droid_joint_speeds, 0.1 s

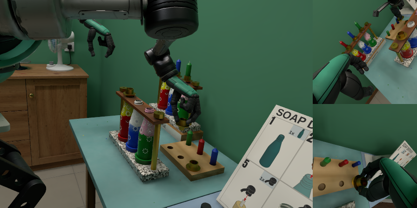R joints 104 39 -117 95 64 -92 109, 524 -253 159, -15 -13 -98, 59 -81 1, 21, tips 15 30 124, 23 66 125, 6 65 125, -10 41 58, -21 40 53. L joints 119 66 -107 116 94 -54 12, 477 170 306, 1 0 -100, -77 64 -1, 39, tips 15 -20 125, 24 -74 125, 6 -74 125, -10 -41 66, -22 -39 59. Torso joints 296. Base. Camera -54 -694 435, 68 67 -31, 72 -69 9

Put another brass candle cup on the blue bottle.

[0.32, 0.27, 0.15, 0.58, -0.08, -0.03, -0.40, 0.94, 0.000, 0.000, 0.000, 0.000, 0.000, 0.000, 0.000, 0.000, 0.000, 0.000, 0.000, 0.000, 0.000, 0.000, 0.000, 0.00, 0.00, 0.00, 0.01, -0.01, 0.00, 0.01, 0.59, 0.000, 0.000, 0.000, 0.000, 0.000, 0.000, 0.000, 0.000, 0.000, 0.000, 0.000, 0.000, 0.000, 0.000, 0.000, 0.001, 0.000, 0.000, 0.00]
